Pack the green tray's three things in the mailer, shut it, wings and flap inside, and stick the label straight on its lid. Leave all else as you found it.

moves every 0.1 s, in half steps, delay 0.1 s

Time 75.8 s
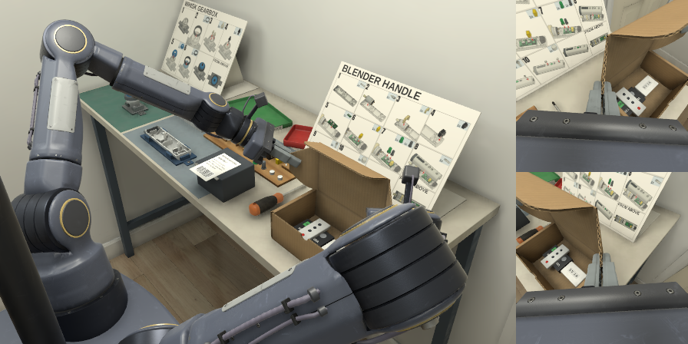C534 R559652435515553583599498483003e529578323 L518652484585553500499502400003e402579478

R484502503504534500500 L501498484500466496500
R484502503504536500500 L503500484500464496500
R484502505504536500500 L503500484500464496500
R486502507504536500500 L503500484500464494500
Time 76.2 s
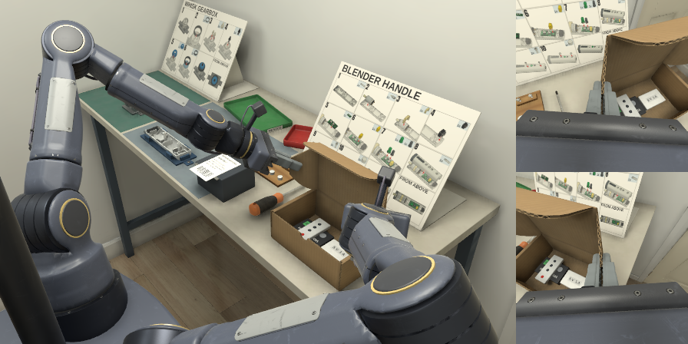C534 R555652436538551577590498457003e537590320 L518652480583551524526502404003e405581479

R486502509504536500500 L505500486500464494500
R486502509506536498500 L505500484502464494500e560508499
R486504507506536496500 L503502484502466494500e564510496
R484506505508536496500 L501504482502466492500
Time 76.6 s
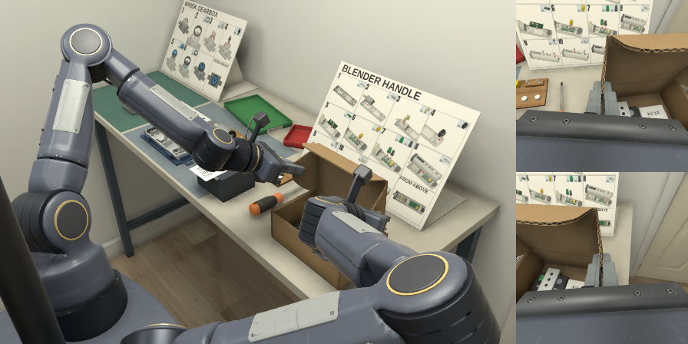C534 R552653437559548565575499434003e541595332 L519653477575548546552501414003e418583479

R484510503510532493500 L497508482503468490500
R480520495515522487500 L489516481511478481500
R477530485521510479500 L481526479519490475500
R479538481523504475500 L477534481523498473500
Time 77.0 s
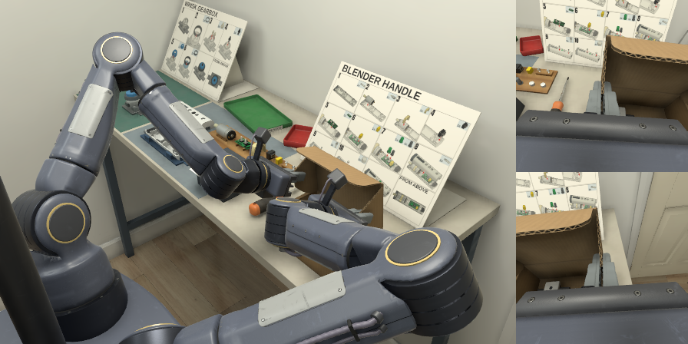C534 R548655437574536557561501421003e544603345 L518655473569536563567499426003e432592480

R481540483523502473500 L479536483523500473500
R485540487523500475500 L483536489523500473500
R489538491523500475500 L487534491521500475500
R492534492519500477500 L492530492519500477500
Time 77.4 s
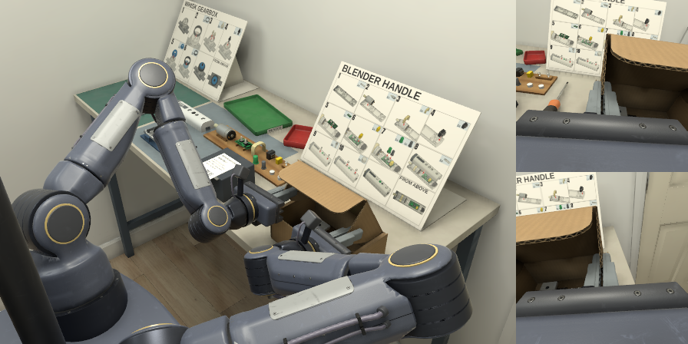C534 R544662433579509561561503421003e547618354 L514663470575508566567497425003e444608483

R496526494513500483500 L494522496513498483500
R498516498508500492500 L496514496508500492500
R498508500
R500504500
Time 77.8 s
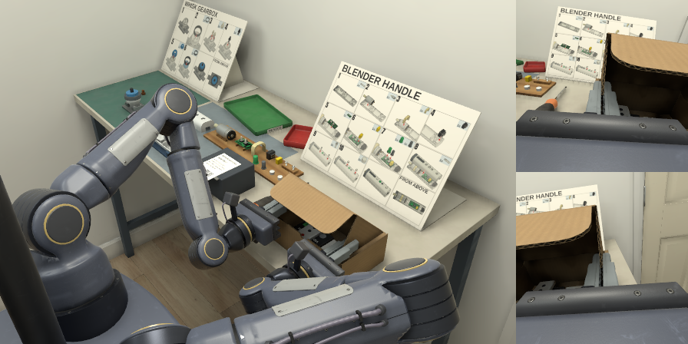C534 R543666432579494561561504421003e548625358 L513667469575494566566496425003e449616482

hold
R500504500498500500519
hold
hold
hold
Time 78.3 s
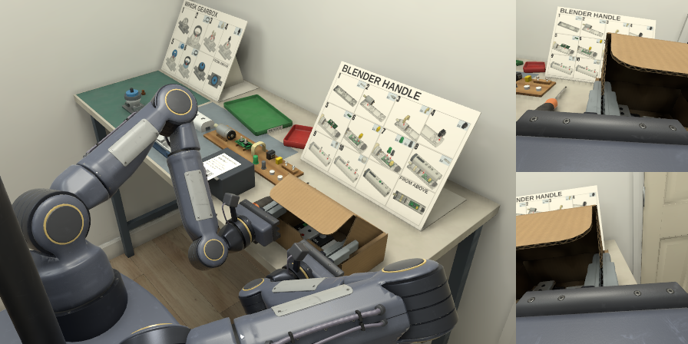C534 R543667432579494561561504421006e548625358 L513667469575494566566496425003e449616482

hold
hold
R496498498500500502500
R483496485496500508500
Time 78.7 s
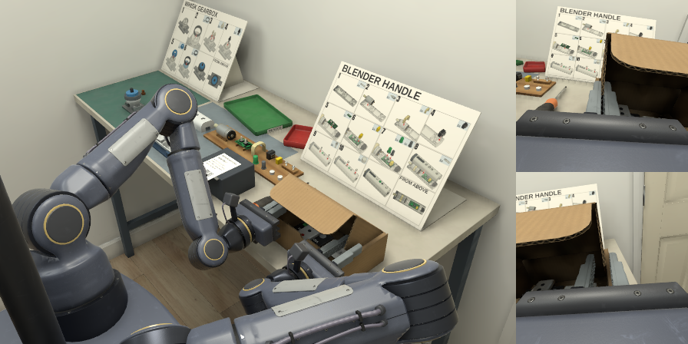C534 R543667432579495561561504421022e548625358 L513667469575495566566496425003e449616482

R468496472493498518500
R464494462491496527500
R467492454490496533500
R481490455494496534500e504456432
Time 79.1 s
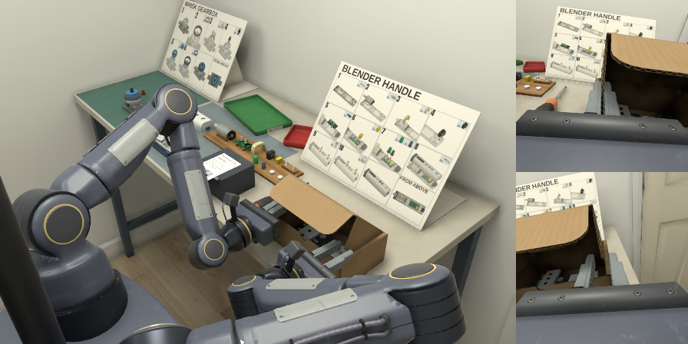C534 R537666425577514562561510422022e549621351 L513667469575495566566496425003e449616482

R496488460498496536500e499448414
R508488467500494536500e494444392
R519488473500492538500e481438375
R525486479502488536500
